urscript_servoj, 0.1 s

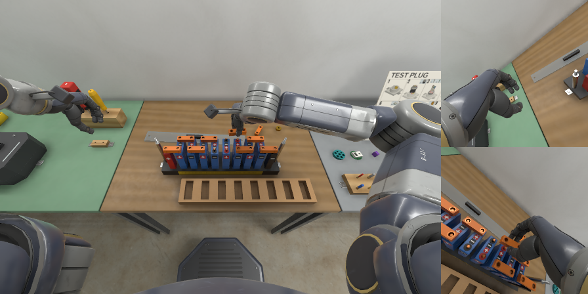R joints 30 86 -85 110 53 -86 74, 481 -58 201, 0 -1 -100, 100 8 0, 13, tips 15 32 124, 24 60 126, 6 61 125, -10 42 56, -22 42 51. L joints 90 95 -77 107 87 -65 20, 450 382 262, 0 0 -100, -100 0 0, 29, tips 14 -25 124, 24 -69 125, 6 -69 125, -10 -40 66, -21 -39 60. Torso joints 576. Base. Head 0 54. Camera 106 1 627, 58 0 -81, 0 -100 0
servoj([0.5290, 1.5067, -1.4750, 1.9119, 0.9164, -1.5026, 1.2855]) # right
rq_move(220) # right
set_thumb([0.015, 0.032, 0.124]) # right
set_index([0.024, 0.060, 0.126]) # right
set_middle([0.006, 0.061, 0.125]) # right
set_ring([-0.010, 0.042, 0.056]) # right
set_little([-0.022, 0.042, 0.051]) # right
servoj([1.5721, 1.6654, -1.3510, 1.8714, 1.5157, -1.1405, 0.3530]) # left
rq_move(178) # left
set_thumb([0.014, -0.025, 0.124]) # left
set_index([0.024, -0.069, 0.125]) # left
set_middle([0.006, -0.069, 0.125]) # left
set_ring([-0.010, -0.040, 0.066]) # left
set_little([-0.021, -0.039, 0.060]) # left
set_torso([0.576])
set_base([0.000, 0.000, 0.0000])
set_head([-0.0014, 0.9489])

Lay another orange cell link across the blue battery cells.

servoj([0.4459, 1.4818, -1.5298, 1.8839, 0.8478, -1.5393, 1.4131]) # right
rq_move(255) # right
set_thumb([0.016, 0.047, 0.120]) # right
set_index([0.023, 0.053, 0.123]) # right
set_middle([0.006, 0.054, 0.122]) # right
set_ring([-0.011, 0.042, 0.056]) # right
servoj([1.5728, 1.6654, -1.3508, 1.8743, 1.5149, -1.1402, 0.3553]) # left
rq_move(177) # left
set_thumb([0.015, -0.024, 0.124]) # left
set_base([0.000, 0.000, 0.0001])
